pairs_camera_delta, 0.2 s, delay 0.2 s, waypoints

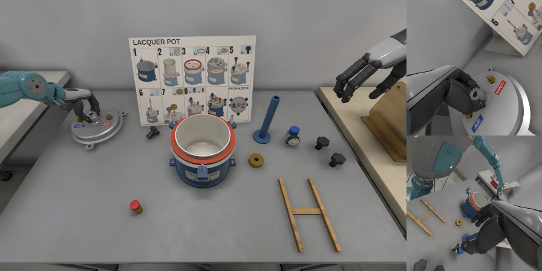R 340 -89 399, 0 64 77, -100 6 -5, 52, tips 15 14 124, 22 80 125, 4 80 126. L -401 -72 667, 0 65 76, -21 75 -63, 21, tips 17 -26 124, 23 -64 126, 4 -61 125. Base. Head 0 50. Camera 1282, 0 -64 -77

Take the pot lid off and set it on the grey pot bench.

R: position x=+0 y=+1 z=-1 rotation rx=+0.3 ry=+0.2 rz=-0.3 grip=+1 thumb thumb_x=+0 thumb_y=+0 thumb_z=+0 index index_x=+0 index_y=+1 index_z=+0 middle middle_x=+0 middle_y=+0 middle_z=+0 | L: position x=+0 y=+0 z=+0 rotation rx=+0.0 ry=+0.0 rz=-0.1 grip=-14 thumb thumb_x=+4 thumb_y=-30 thumb_z=-11 index index_x=-3 index_y=+23 index_z=-9 middle middle_x=+0 middle_y=+6 middle_z=-2 | base forward=+0 left=+0 turn_left=+0.0 | head pan=+0.0 tilt=+0.1
